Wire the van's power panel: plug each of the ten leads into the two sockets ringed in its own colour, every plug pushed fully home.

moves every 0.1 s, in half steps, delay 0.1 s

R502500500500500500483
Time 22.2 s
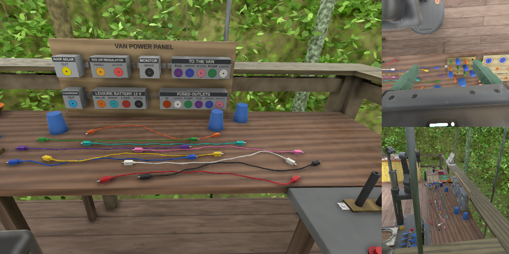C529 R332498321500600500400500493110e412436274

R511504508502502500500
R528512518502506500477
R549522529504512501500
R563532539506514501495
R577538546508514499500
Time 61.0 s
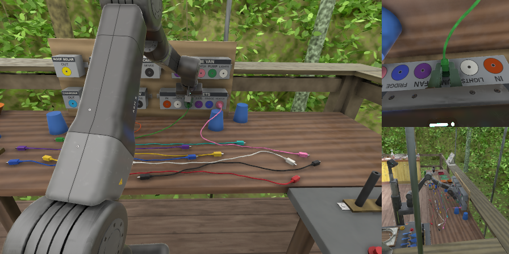C529 R500592471498584554400500496014e473496365

R500498502502502500511
R500498500
hold
hold
R501494496
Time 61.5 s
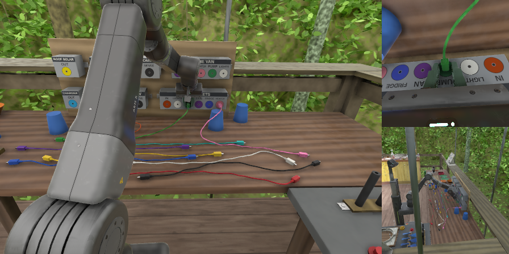C529 R500592472498584554400500497025e473496364

R500486488
R501476480
R502466468500510500500
R504462456500522500500
R504470442500530500500
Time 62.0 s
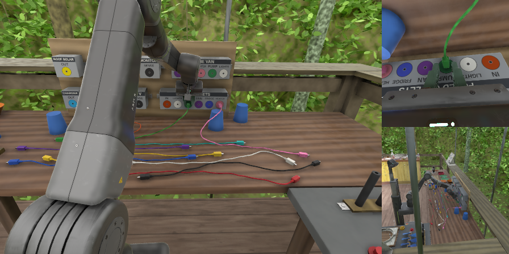C529 R501587467501584554400500502025e471490358

R505482432500534500500
R506492426498536500500
R506498424498538500500
R506500424500538500500
R506502424500538500500
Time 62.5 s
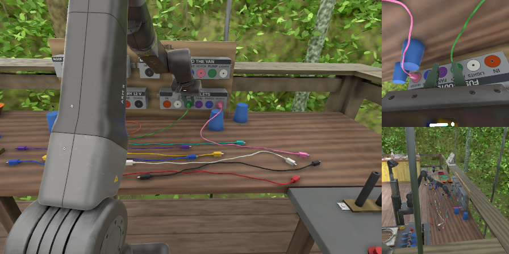C529 R503584448518584551406500533025e467482345

R506504424500538500500
R506508424500538500500
R504510422500538500500
R504512422500538500500
R504516424500538500500
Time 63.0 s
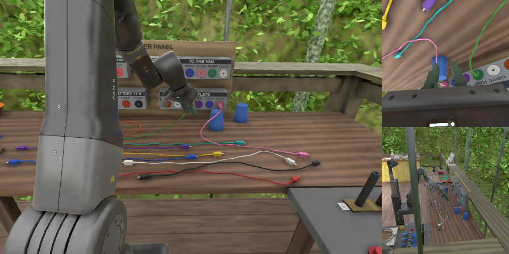C529 R504586428534584542423500563025e465477336

R504520426500538500500
R503526428500538502500
R503532430500538502500
R503538434500536500500
R502544438500536500500
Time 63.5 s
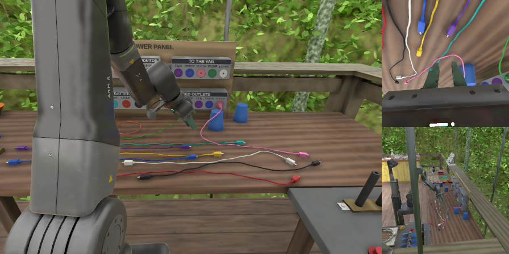C529 R505593409546584528449500586025e464476334

R501546448500538502500
R502546458500538502500
R502540472498532500500
R500530484498526500500
R499516494500516500500
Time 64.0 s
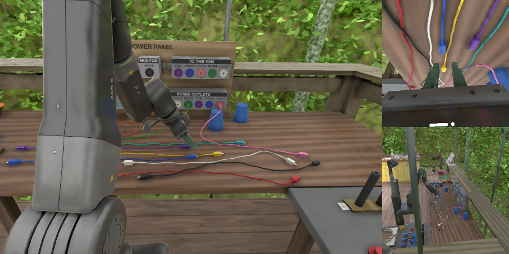C529 R506604398552585512478500598025e463480342

hold
hold
R500498498
R500500498500500500496
R500508498
R500516498
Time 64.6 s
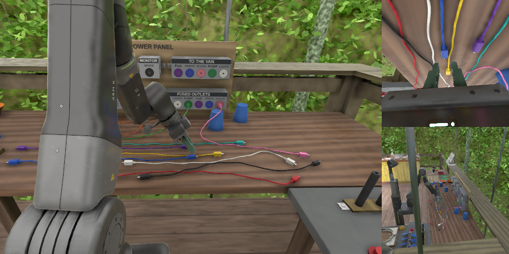C529 R506606398552585509483500598025e463481344

R500526498
R500532500
R500524500
R498514498
R498508498
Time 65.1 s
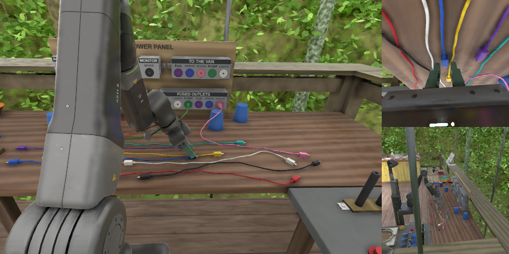C529 R506613398552585509483500598021e464484349

R500506498
R500504498
hold
hold
R500498500500500500480
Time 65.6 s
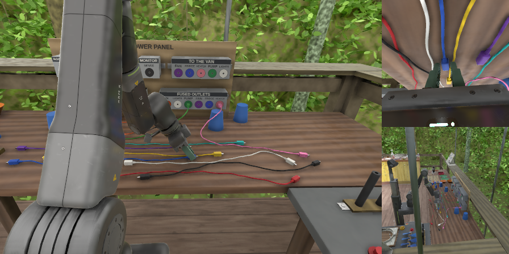C529 R506614398552585509483500598021e465485350

hold
hold
hold
hold
hold
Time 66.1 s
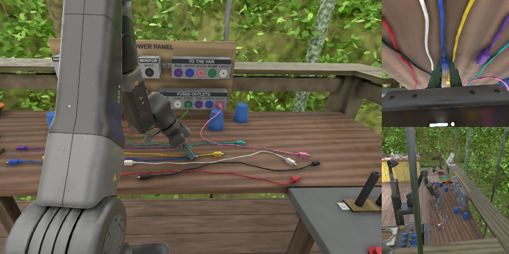C529 R506614398552585509483500598013e465485350

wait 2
R502484498
R504466499500498500500
R510450499500490500500
R518440502500478500500
R527432506500470500500
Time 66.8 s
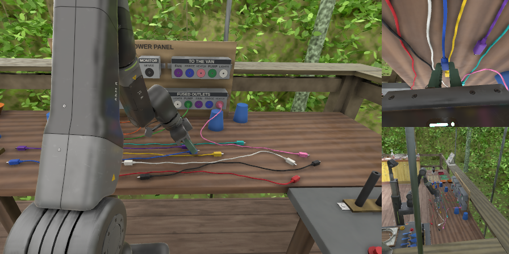C529 R508605398551585513475500597013e465480341

R533428512500466500500
R533430523500464498500
R534436535500464498500
R534444547500462500500
R533452557500462500500
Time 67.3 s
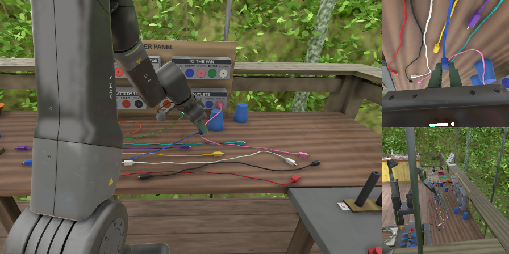C529 R518586408543585531442500581013e468474328

R528464566500462500500
R523474574500464498500
R520486577500462498500
R518494579500462500500
R516500579500462500500
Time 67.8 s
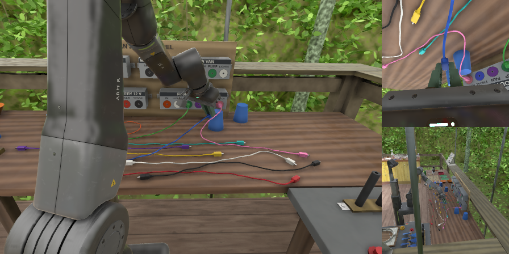C529 R523582426532585542420500560013e472477335

R512506578500462500500
R510512578502462500500
R506516579502462500500
R504518577500462498500
R504520573500462498500
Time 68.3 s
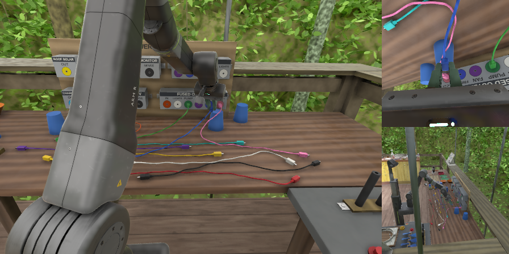C529 R526586447516585551404500529013e479486349

R501520567500462500500
R498518560500464500500
R498514546502468500500
R498510532502474500500
R498502516502484500500
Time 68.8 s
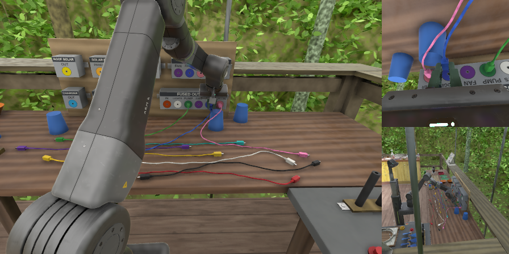C529 R527591462500585553400500499013e485495360

hold
hold
hold
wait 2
R496498497
hold
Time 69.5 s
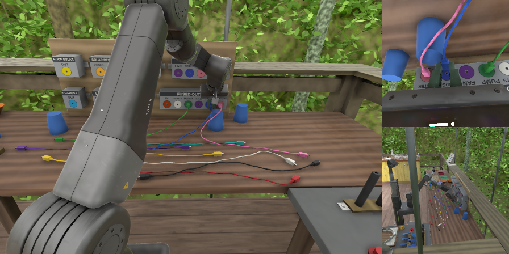C529 R526591463498584554400500497013e485496361

hold
hold
R498500514
R498504528
R496504530
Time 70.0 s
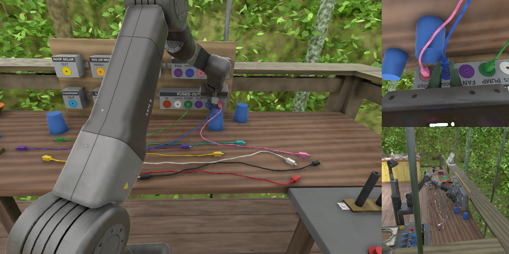C529 R526591466498584553400500497013e486498363

R497500522
R498496518
R498498516502500500500
R498498516
R498498516504500499500
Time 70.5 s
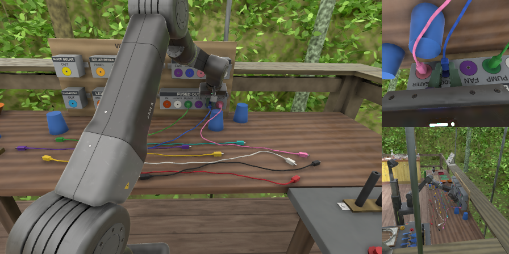C529 R526592470498585553400499497013e486501366

R499500520
R499502524506500499500
hold
hold
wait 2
R499500508
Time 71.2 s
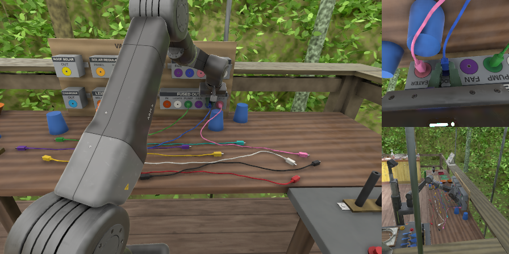C529 R526592472498584554400500496013e486502367

R498498502502500500511
R498498500
hold
hold
hold
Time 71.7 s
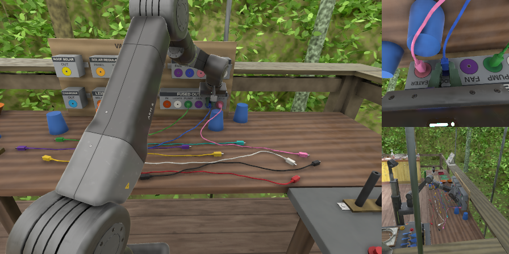C529 R526592472498584554400500496024e486501367

hold
R499494494
R500480484
R495466473
R475458462500492500500
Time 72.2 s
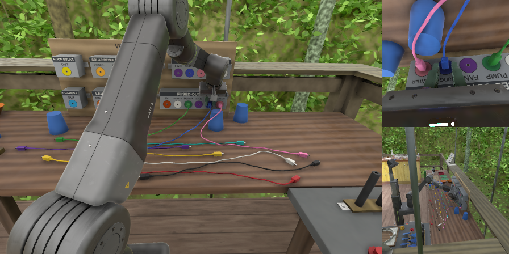C529 R526588470498584554400500496024e485498364

R447464457500482500500
R419476457500476498500
R398490462500474500500
R387500467498470500500
R387502467498470500500
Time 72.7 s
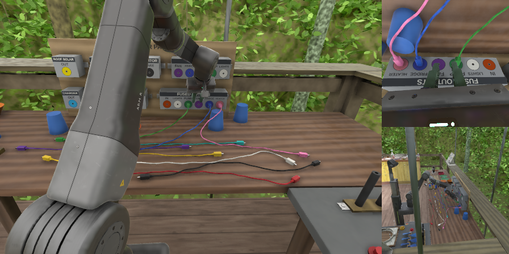C529 R504584459487584553403500475024e477489354

R389504467500470500500
R389506469500470500500
R389508471500470500500
R389506471500472502500
R389506469500472502500
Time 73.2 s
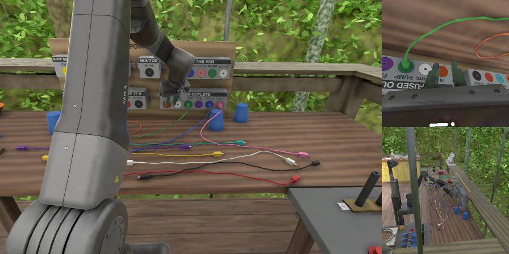C529 R475585452474584547413500450024e467484349

R389508469498470500500
R389510469498470500500
R389510471500470500500
R391510469500470500500
R391510471500472500500
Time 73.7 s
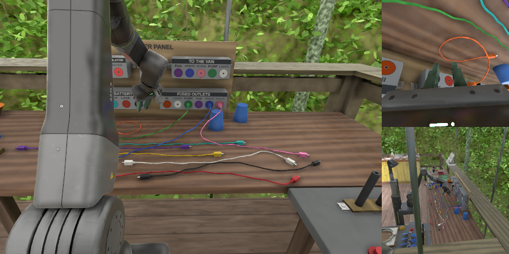C529 R445588444462585538430501429024e458483347

R391510471500472502500
R391512469500470502500
R393512470500470500500
R393514470500470500500
R393514472500472500500
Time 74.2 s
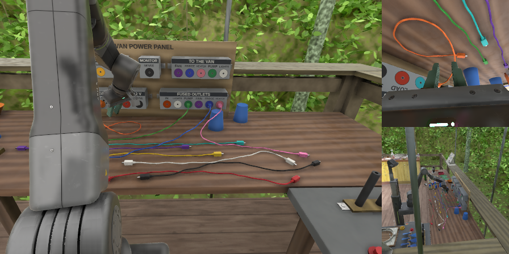C529 R416592437454585526451500413024e447484348

R393514472500472500500
R393514470500470500500
R393516470500470502500
R395520470500472502500
R399524472500472500500
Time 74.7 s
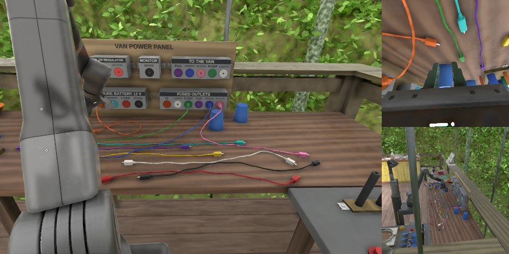C529 R387597429449585513476500403024e435488350

R407526474500470500500
R421528475500470500500
R444530481500474502500
R467528488500480502500
R487518494
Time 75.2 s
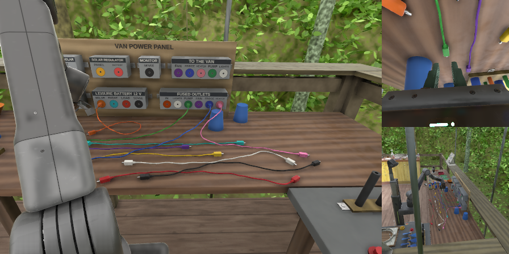C529 R368605424447585500500500400024e424496356

R496504497500496500500
R502498498
hold
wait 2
R504498499
hold
